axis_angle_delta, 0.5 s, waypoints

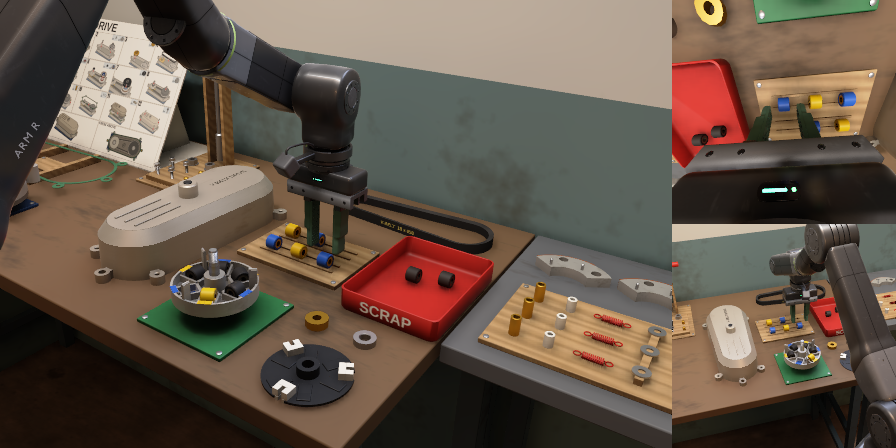R 621 -325 53, 0 1 -100, 53 85 0, 36. Camera -243 -365 497, 90 3 -43, 4 -100 2

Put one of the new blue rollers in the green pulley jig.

position: 0.0 0.0 -2.0; rotation: -0.59 -0.48 0.64 0.4
